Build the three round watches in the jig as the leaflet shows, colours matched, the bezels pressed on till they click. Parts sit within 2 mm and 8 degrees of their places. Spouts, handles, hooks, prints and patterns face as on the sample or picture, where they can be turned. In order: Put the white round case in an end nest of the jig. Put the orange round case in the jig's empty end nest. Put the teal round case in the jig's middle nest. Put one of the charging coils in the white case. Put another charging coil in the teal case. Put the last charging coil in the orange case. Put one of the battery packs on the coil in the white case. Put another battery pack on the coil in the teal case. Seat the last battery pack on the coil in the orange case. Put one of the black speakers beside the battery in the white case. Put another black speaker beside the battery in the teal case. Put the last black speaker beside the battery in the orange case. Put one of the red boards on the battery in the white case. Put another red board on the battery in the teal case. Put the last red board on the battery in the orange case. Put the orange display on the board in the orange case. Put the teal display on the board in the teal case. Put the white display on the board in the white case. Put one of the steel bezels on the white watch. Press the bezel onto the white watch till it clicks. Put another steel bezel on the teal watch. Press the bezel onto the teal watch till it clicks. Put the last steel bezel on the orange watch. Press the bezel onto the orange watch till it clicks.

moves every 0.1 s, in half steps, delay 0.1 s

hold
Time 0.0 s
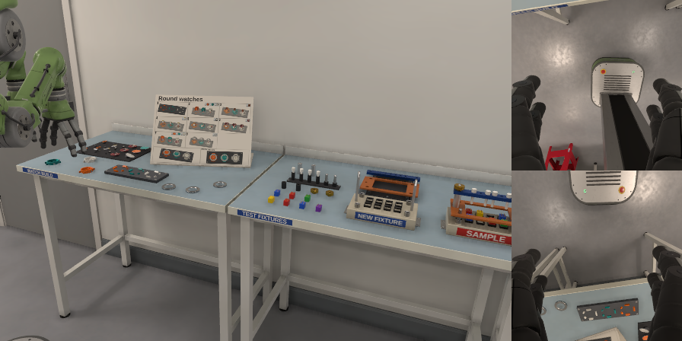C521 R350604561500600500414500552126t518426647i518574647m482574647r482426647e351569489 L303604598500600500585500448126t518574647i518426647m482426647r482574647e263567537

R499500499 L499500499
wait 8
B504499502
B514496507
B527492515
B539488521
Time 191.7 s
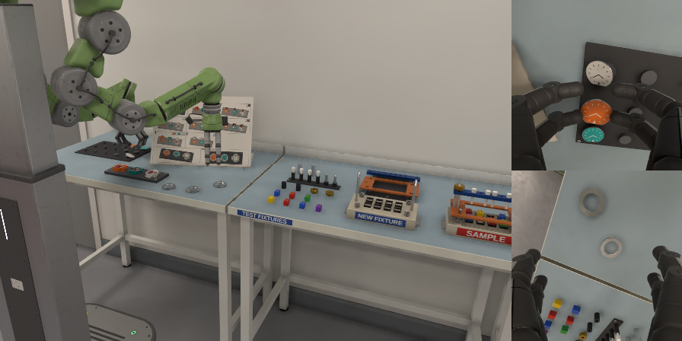C521 R462622601500600500491500600126t518426647i518574647m482574647r482426647e402578555 L366643684501600501403501526027t518522631i518478631m482477632r482524632e324591621

L493494396499498501500r500495498
L494500394m500505497
L494502394r500494498
L492502394m500506497r500494497
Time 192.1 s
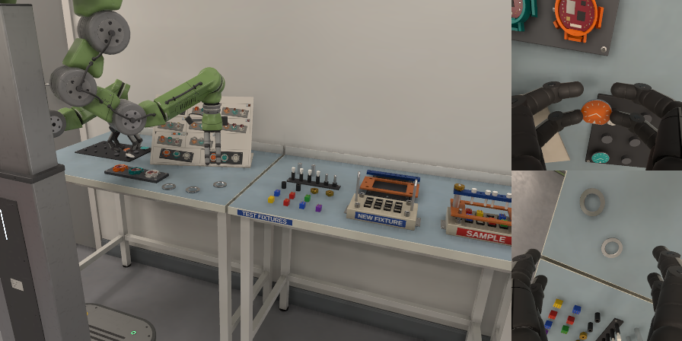C521 R462622601500600500491500600126t518426647i518574647m482574647r482426647e402578556 L365642662500600501403500525027t518522631i518478631m482477632r482524632e318596606

L492502394497498500500
L493504396m500507497r500493497
L494514418r500493497
L495528452
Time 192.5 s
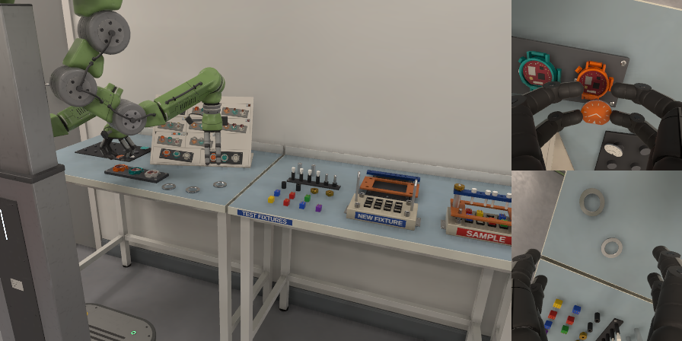C521 R462622601500600500491500600126t518426647i518574647m482574647r482426647e402578556 L364642641500600501403500524027t518522631i518478631m482476631r482524632e309598593

L498530482m500508496r500492496
L500518494
hold
Lm500509496r500491496
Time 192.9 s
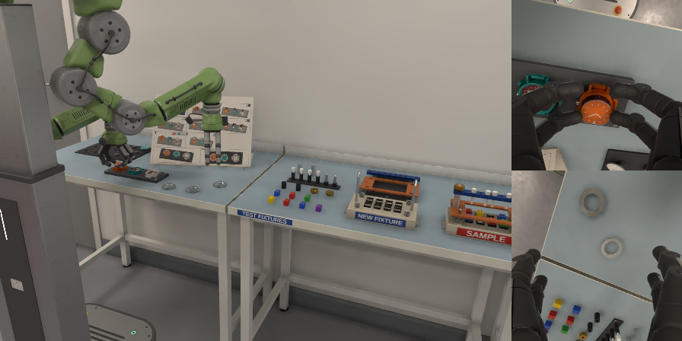C521 R462622601500600500491500600126t518426647i518574647m482574647r482426647e402578556 L364647637500600500403500524027t518522631i518478631m482476631r482523631e306600589

hold
hold
Lm500510496r500491496
L499502499m500510495r500490495
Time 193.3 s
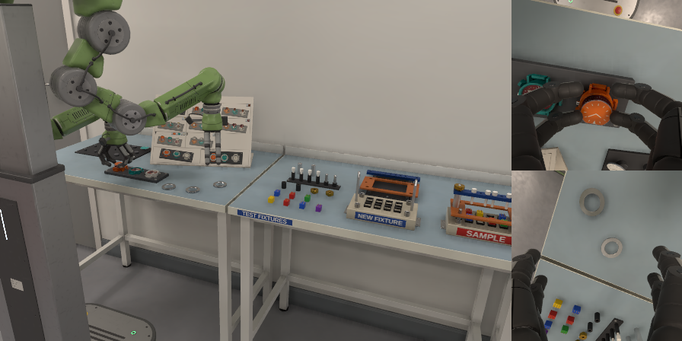C521 R462622601500600500491500600126t518426647i518574647m482574647r482426647e402578556 L364647637500600500403500524027t518522631i518478631m482476631r482523631e306600589

L500508500497498497500
L500512500496498496500m500511495
hold
Lr500489495
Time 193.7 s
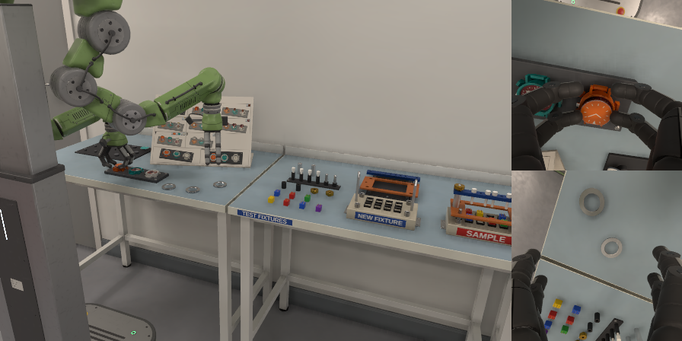C521 R462622601500600500491500600126t518426647i518574647m482574647r482426647e402578556 L364649637502600498403502524027t518522631i518478631m482476631r482523631e306600589

Lm500512495
hold
Lt500505500i500495500m500507495r500494495
Lt500508500i500492500m500503496r500498496
Lm500502496r500499496
Lm500500497r500500497
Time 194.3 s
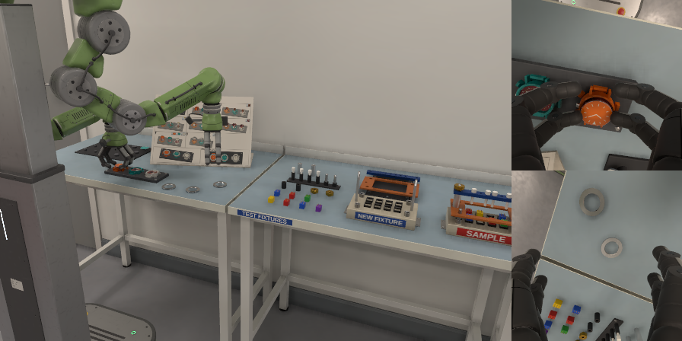C521 R462622601500600500491500600126t518426647i518574647m482574647r482426647e402578556 L364649637502600498403502524036t518526631i518475631m482476630r482524630e306600589

Lm500499498r500500498
Lm500498499r500501500
Lm500497501r500502501
Lm500496503r500505503
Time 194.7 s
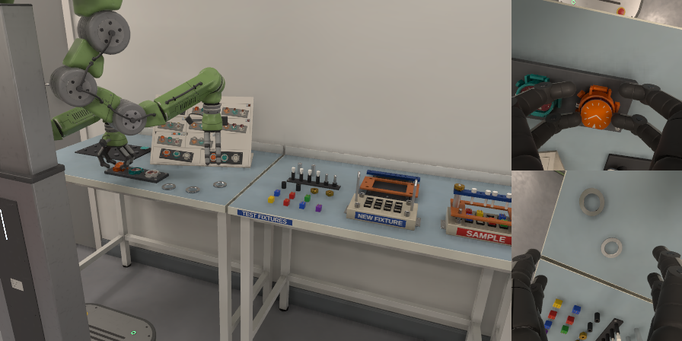C521 R462622601500600500491500600126t518426647i518574647m482574647r482426647e402578556 L364649637502600498403502524043t518530631i518470631m482475627r482525627e306600589

Lm500496503
Lm500497502r500503502
hold
L496490499r500501501
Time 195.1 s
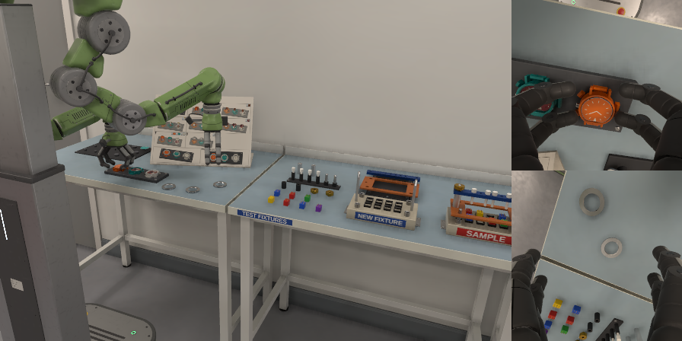C521 R462622601500600500491500600126t518426647i518574647m482574647r482426647e402578556 L364649637502600498403502524043t518530631i518470631m482471630r482529630e306600589

L489466498500502500500
L482452508500506500500
L472466536501510501500
L472488569501514501500
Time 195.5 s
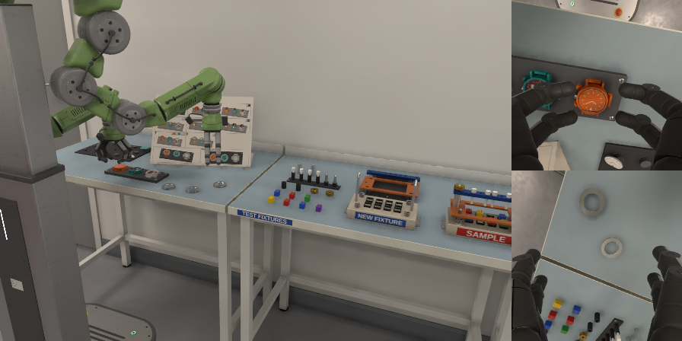C521 R462622601500600500491500600126t518426647i518574647m482574647r482426647e402578556 L362642639502600498404503526043t518530631i518470631m482471630r482530631e305599589

L488498595501514501500
L507500607501510501500
L517498611503508503500
L523498611504506501500
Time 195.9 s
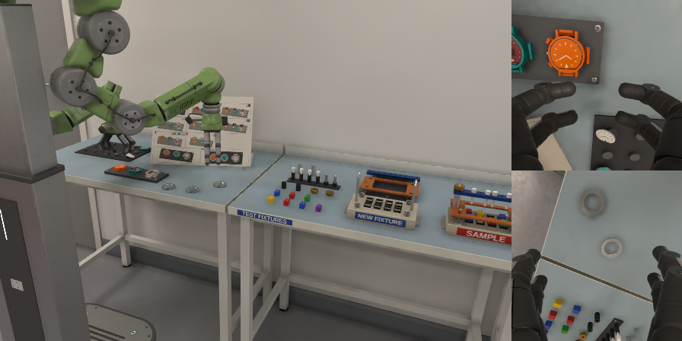C521 R462622601500600500491500600126t518426647i518574647m482574647r482426647e402578556 L361642662501600498406501535043t518530631i518470631m482471630r482530631e315596603

L524498609503504500500
L527498609503504500500
L528498608503504500500
L530498606503504500500
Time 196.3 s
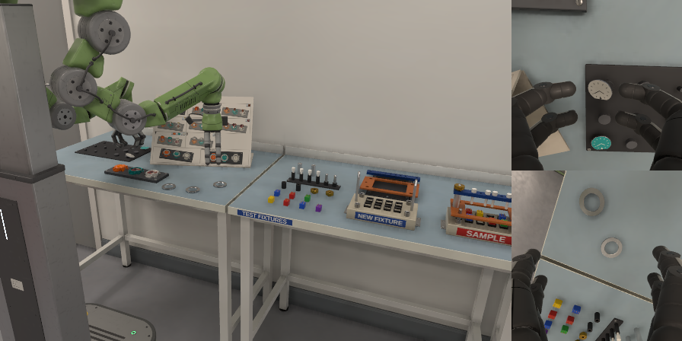C521 R462622601500600500491500600126t518426647i518574647m482574647r482426647e402578555 L365642682500600499408500538043t518530631i518470631m482471630r482530631e322592617

L530500606504504498500
L526510592504504498500
L518528555
L508534521
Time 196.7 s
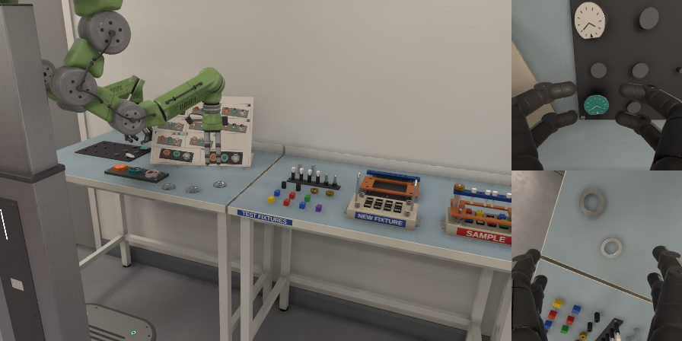C521 R462622601500600500491500600126t518426647i518574647m482574647r482426647e402578555 L371645704500600499409500541043t518530631i518470631m482470630r482530631e332579637

L501522501
hold
hold
hold
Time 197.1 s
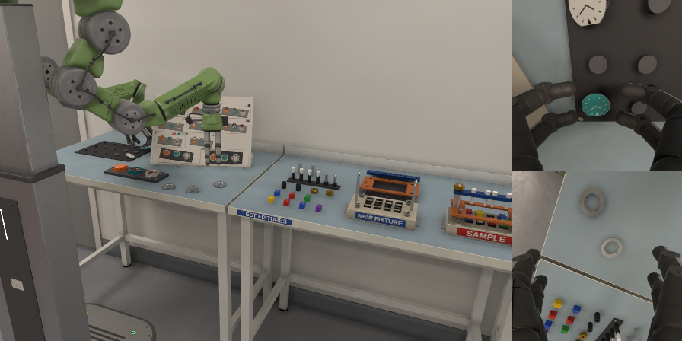C521 R462622601500600500491500600126t518426647i518574647m482574647r482426647e402578555 L371647704500600500409500541043t518530631i518470631m482470630r482530631e332579637

L501512499
L501522499
L500524497
L499518499
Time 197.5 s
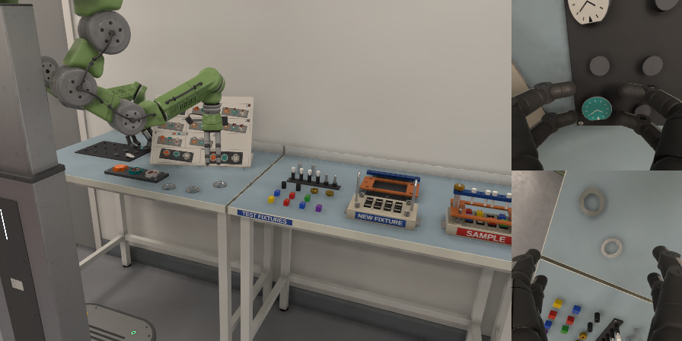C521 R462622601500600500491500600126t518426647i518574647m482574647r482426647e402578555 L371651704500600500409500541043t518530631i518470631m482470630r482530631e333579638

L499510499
hold
hold
hold
Lt500494500i500505500m500505500r500495500
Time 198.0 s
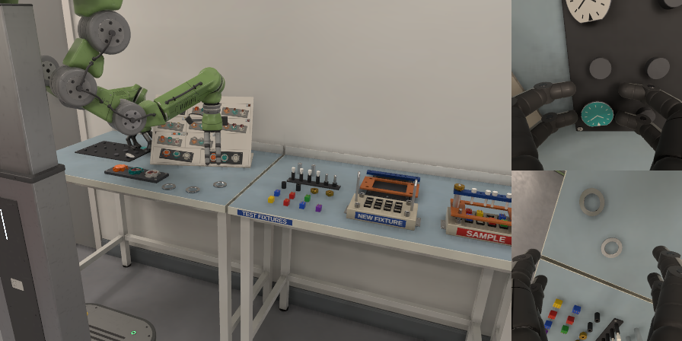C521 R462622601500600500491500600126t518426647i518574647m482574647r482426647e402578555 L371653704500600500409500541043t518530631i518470631m482470630r482530631e333579638

hold
Li500505500m500505500r500495500
L497498497t500498500i500505500m500505501r500495500
Lt500498500m500500501r500499500
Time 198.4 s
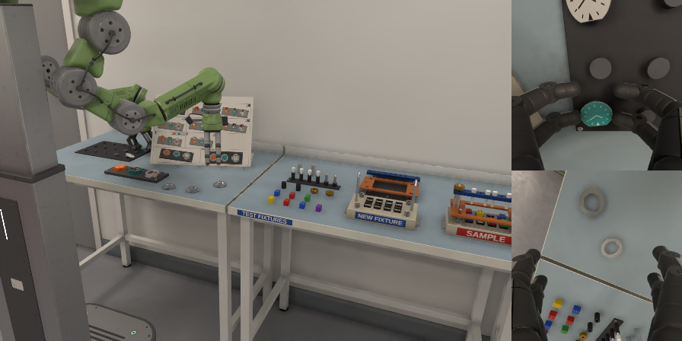C521 R462622601500600500491500600126t518426647i518574647m482574647r482426647e402578555 L371653704500600500409500541032t518524631i518476631m482475631r482525631e333579638

Lm500499500
Lt500502499i500502499m500503498r500497498
Lt500500498i500505498m500507497r500493497
hold
hold
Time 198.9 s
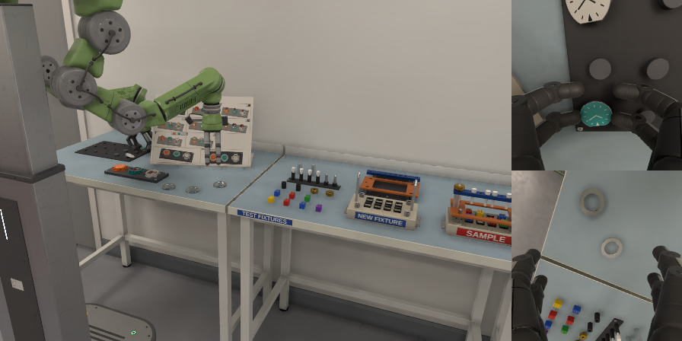C521 R462622601500600500491500600126t518426647i518574647m482574647r482426647e402578555 L371653704500600500409500541027t518524630i518481630m482476630r482524630e333579638

Lm500506498
Lt500499500i500501499m500507498r500494498
Li500502499m500508498r500493498
Lt500498500i500502499r500492498
Lt500498499i500502499m500509497r500492497
Lt500500502i500494503m500502501r500498501
Li500494503m500503501
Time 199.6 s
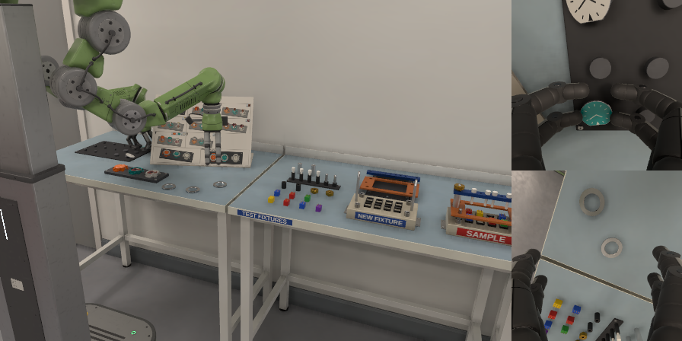C521 R462622601500600500491500600126t518426647i518574647m482574647r482426647e402578555 L371652704500600501409500541020t518521629i518485628m482476630r482524630e333579638

L497488497r500497501
L497464494m500503500
L493446478
L484448444m500504499r500496499
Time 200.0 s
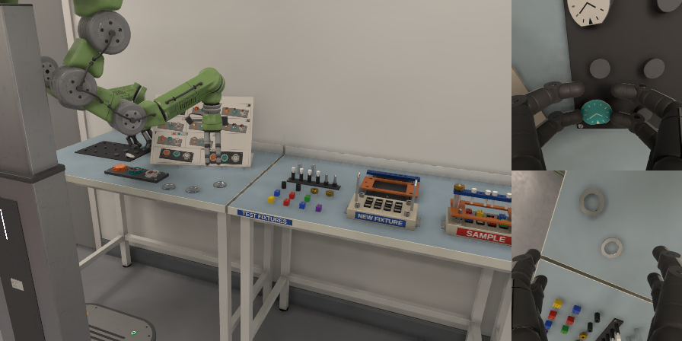C521 R462622601500600500491500600126t518426647i518574647m482574647r482426647e402578555 L371648703500600501409500541027t518522631i518479631m482477632r482524632e331581635

L473466415m500504498
L469484401499502501500r500496498
L469496395m500505498r500495498
L470500394497502500500m500505498
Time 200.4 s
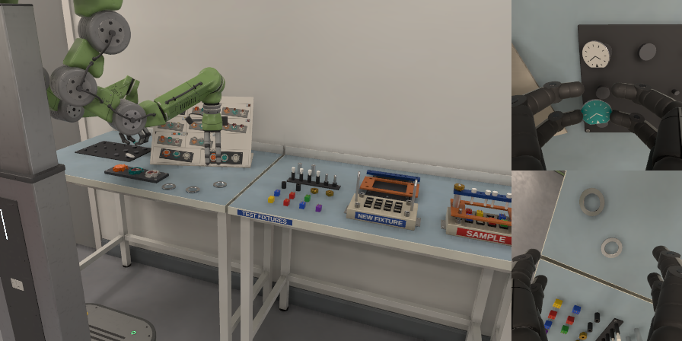C521 R462622601500600500491500600126t518426647i518574647m482574647r482426647e402578555 L367642689500600501409500541027t518522631i518479631m482477632r482524632e326589623

L473500393m500505497r500495497
L477500395499502501500m500506497r500494497
L483502392499504501500
L489502391497504500500
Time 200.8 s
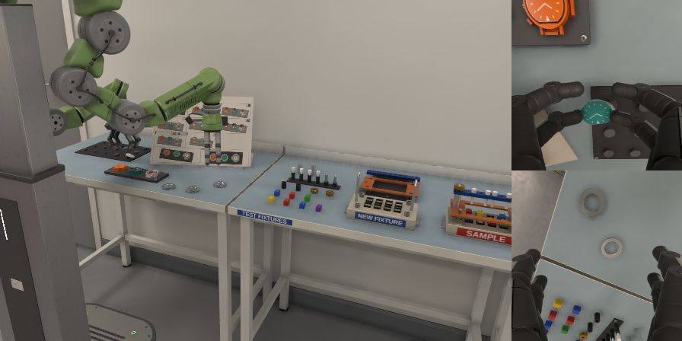C521 R462622601500600500491500600126t518426647i518574647m482574647r482426647e402578556 L362642664500600501410500543027t518522631i518479631m482477631r482524631e315596602

L496500390497506500500m500507497r500493497
L503500391497506500500
L507502392497506500500r500493497
L510502392499506499500r500492496
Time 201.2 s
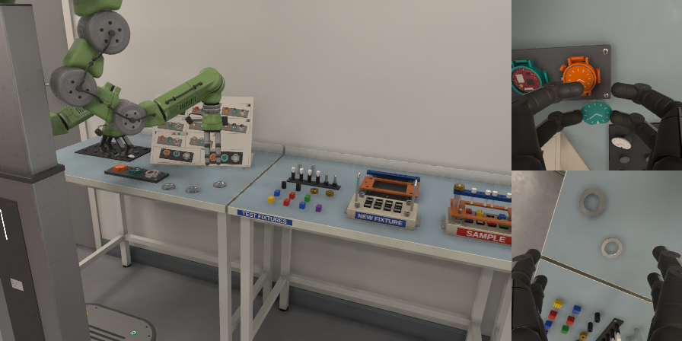C521 R462622601500600500491500600126t518426647i518574647m482574647r482426647e402578556 L362642642500600500411500546027t518522631i518479631m482477631r482524631e306598590

L511500391499508499500m500508497
L514500390497508500500m500508496
L529500421497508500500
L553500475499508499500m500509496r500491496
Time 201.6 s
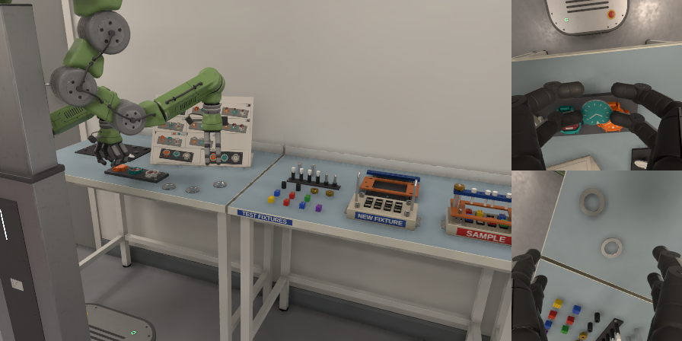C521 R462622601500600500491500600126t518426647i518574647m482574647r482426647e402578556 L365642620500600500414500551027t518522631i518479631m482476631r482523631e300599586

L566500529
L569502564497504500500r500491496
L552512564m500510495r500490495
L527526541
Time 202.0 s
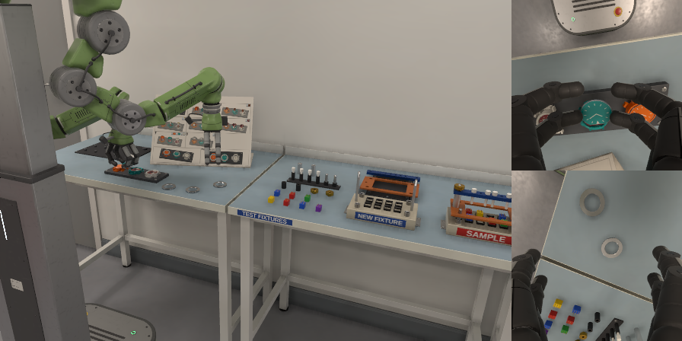C521 R462622601500600500491500600126t518426647i518574647m482574647r482426647e402578556 L377642625500600499415501553027t518522631i518479631m482476631r482524631e310598591

L506528514
L499514501m500511495r500489495
L497504497
Lm500512495
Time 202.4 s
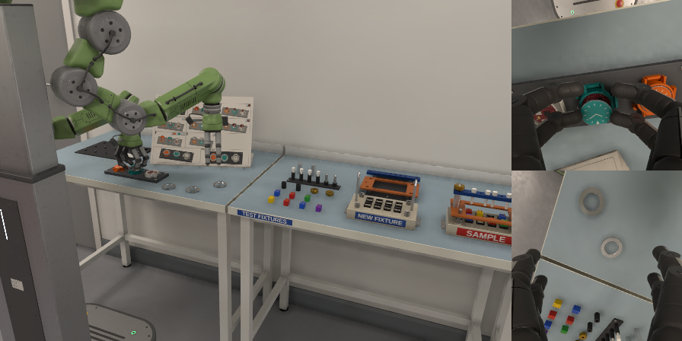C521 R462622601500600500491500600126t518426647i518574647m482574647r482426647e402578555 L381647631500600499416501554027t518522631i518479631m482476631r482523631e315599594

hold
Lm500512494r500488494
L497506500501502499500
L497514500m500513494
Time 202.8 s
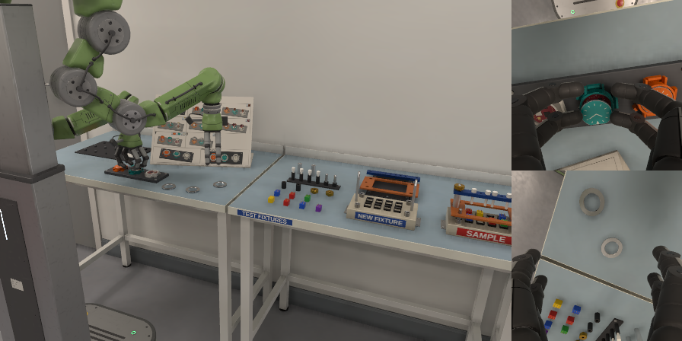C521 R462622601500600500491500600126t518426647i518574647m482574647r482426647e402578556 L381647631500600499416501554027t518522631i518479631m482476631r482523631e314599594

L497514500r500487494
hold
Lm500514494
hold
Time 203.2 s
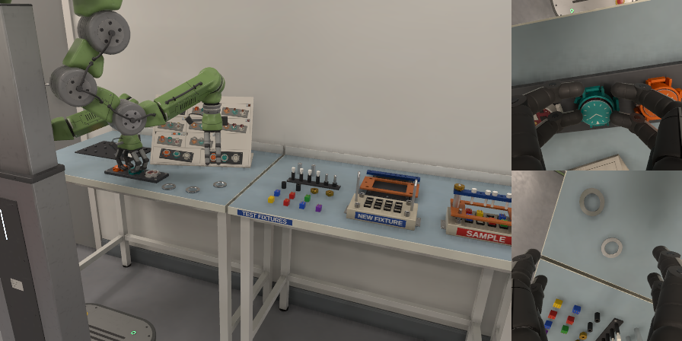C521 R462622601500600500491500600126t518426647i518574647m482574647r482426647e402578556 L381649631501600499416501555027t518522631i518479631m482476631r482523631e314599594

Lt500502500i500497500m500512494r500488494
Lt500507500i500492500m500506495r500494495
Lt500508500i500492500m500505495r500496495
Lm500504495r500497495
Lm500503497r500498497
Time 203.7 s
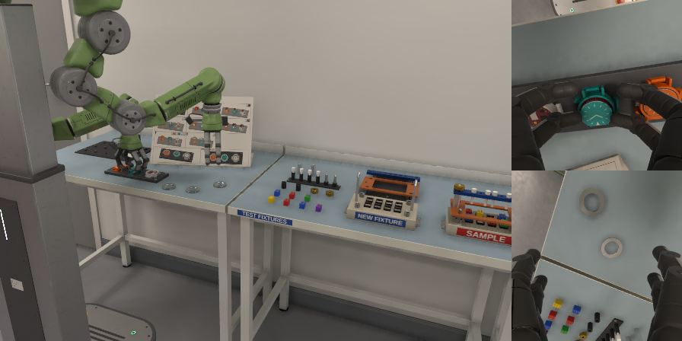C521 R462622601500600500491500600126t518426647i518574647m482574647r482426647e402578556 L381649631501600499416501555041t518529631i518472631m482476629r482524629e314599594

Lm500501498r500499499
Lm500500499r500500499
Lm500499500r500501500
Lm500498501r500502501
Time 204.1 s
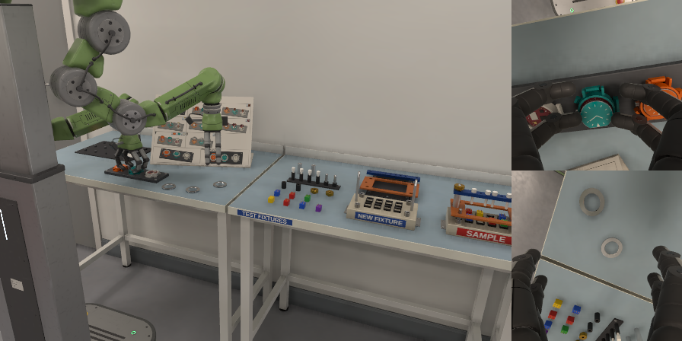C521 R462622601500600500491500600126t518426647i518574647m482574647r482426647e402578556 L381649631501600499416501555044t518530631i518470631m482476627r482525627e314599594

Lm500496502r500504502
Lm500495503r500504503
hold
Lr500502501
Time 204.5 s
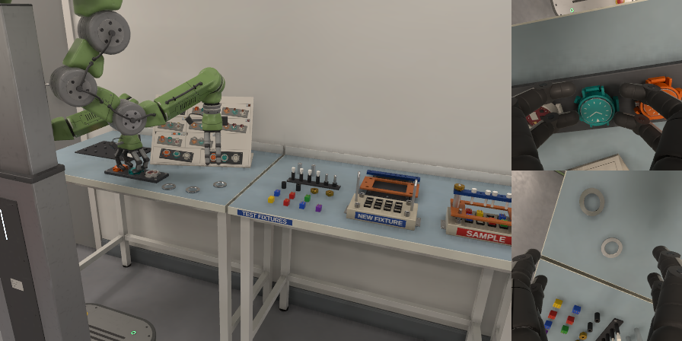C521 R462622601500600500491500600126t518426647i518574647m482574647r482426647e402578556 L381649631501600499416501555044t518530631i518470631m482471630r482529630e314599594

hold
L496498499m500499500
hold
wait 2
L497476506t500498499i500502499m500501500r500499500
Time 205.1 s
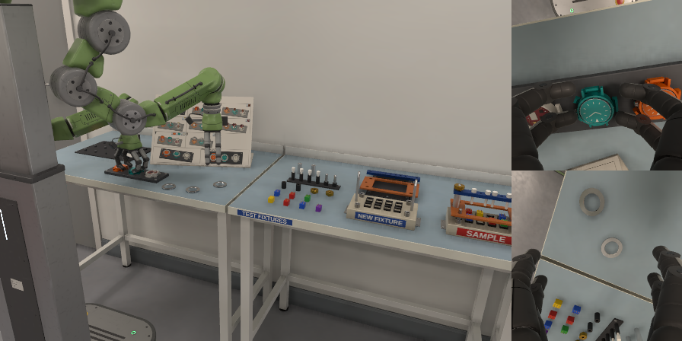C521 R462622601500600500491500600126t518426647i518574647m482574647r482426647e402578556 L380649631501600499416501555044t518530631i518470631m482470631r482530630e314599593

L496454513500504500500t500495499i500505499m500505499r500495499
L493458526499518499500t500498500i500502500m500502500r500498500
L487478540496534499500i500499500
L484492559494546500500
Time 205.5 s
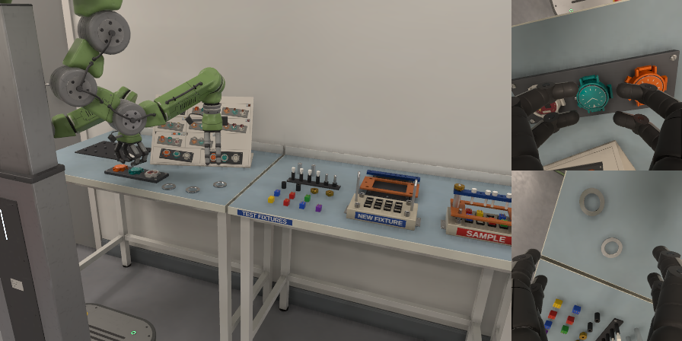C521 R462622601500600500491500600126t518426647i518574647m482574647r482426647e402578556 L380643634501600499419502559037t518527630i518473630m482473630r482527630e315598595

L480496574494554500500t500501500i500499500r500501500
L479498581494558497500m500499500
L479498581494558497500
L479498581494560497500
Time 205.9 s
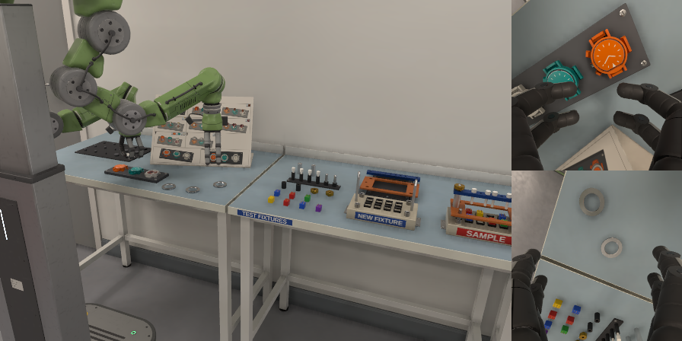C521 R462622601500600500491500600126t518426647i518574647m482574647r482426647e402578556 L376642650501600493450507587041t518528631i518472630m482472630r482528630e321594604

L479498581496560499500
L479498581496560499500
L480498580496558499500
L482502576494558497500
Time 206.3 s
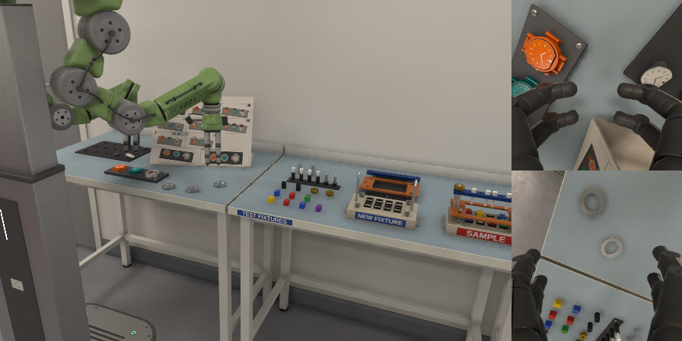C521 R462622601500600500491500600126t518426647i518574647m482574647r482426647e402578555 L371642667498599488491512599041t518528631i518472630m482472630r482528630e326588616

L483506566494552497500
L488520543499534499500
L492532520
L496526504
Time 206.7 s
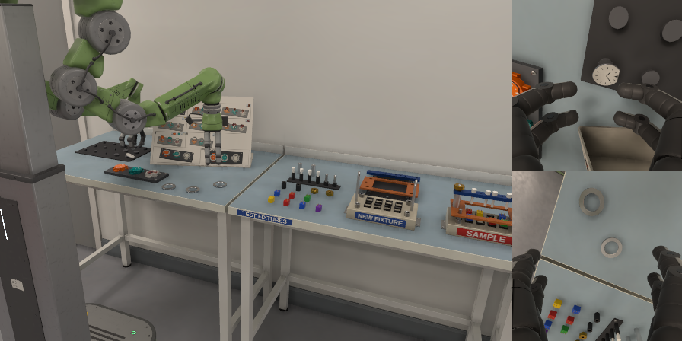C521 R462622601500600500491500600126t518426647i518574647m482574647r482426647e402578555 L368645679495599486522515596041t518529631i518472630m482472630r482528630e328585624

hold
hold
hold
L499510499
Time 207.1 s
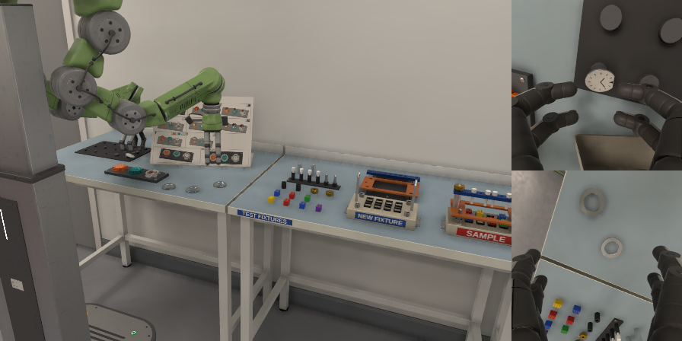C521 R462622601500600500491500600126t518426647i518574647m482574647r482426647e402578555 L368647680495599486521514597041t518529631i518472630m482472630r482528630e328585624

L498520496499500499500
L498524496
L499518499
hold
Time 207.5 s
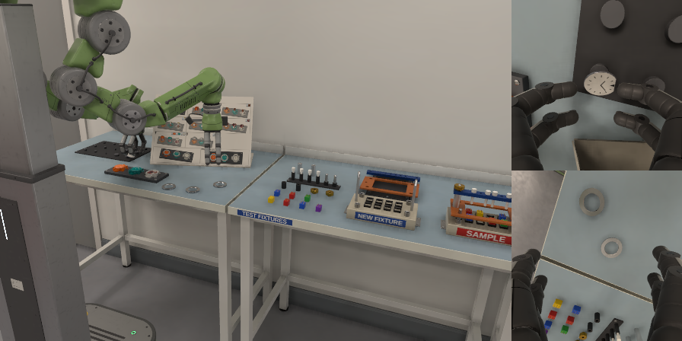C521 R462622601500600500491500600126t518426647i518574647m482574647r482426647e402578555 L368651679496599486522515597041t518529631i518472630m482472630r482528630e328586624

L497502500500500500500
hold
hold
L497502497
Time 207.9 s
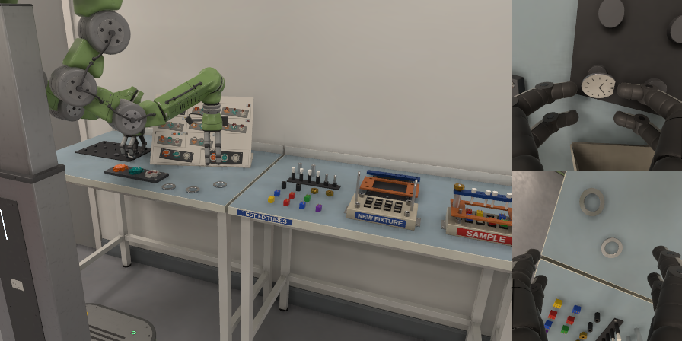C521 R462622601500600500491500600126t518426647i518574647m482574647r482426647e402578555 L368652680495599486521515597040t518528630i518472630m482472630r482528630e328586624

L497504497
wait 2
Lt500497500i500503500m500503500r500498500
Lt500495500i500505500m500505500r500495500
Lt500495500
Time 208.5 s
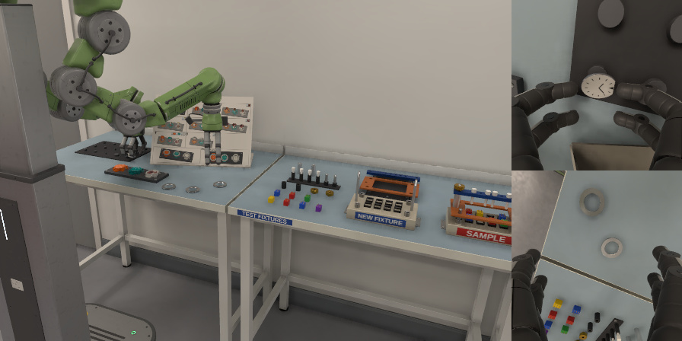C521 R462622601500600500491500600126t518426647i518574647m482574647r482426647e402578556 L368652680495599487522514597036t518527630i518474630m482474630r482526630e328586624

Li500505500m500505500r500495500
Lt500497500m500504500r500496500
hold
Lt500501500m500501500r500499500
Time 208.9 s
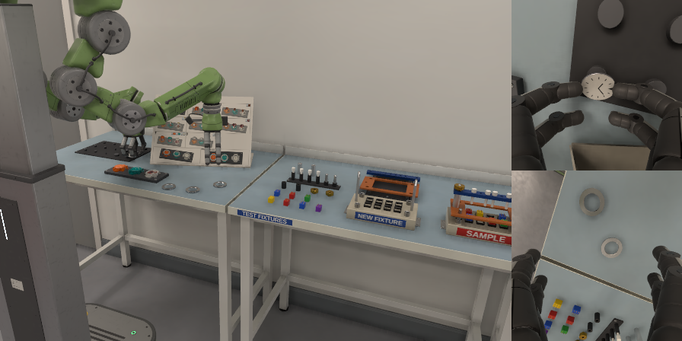C521 R462622601500600500491500600126t518426647i518574647m482574647r482426647e402578555 L368652680495599486522514597030t518523630i518477631m482479630r482521630e328586624

L497502497t500499499i500505498m500503498r500497498
Li500506498m500504498r500496498
Lt500497500i500507498m500505499r500495499
hold
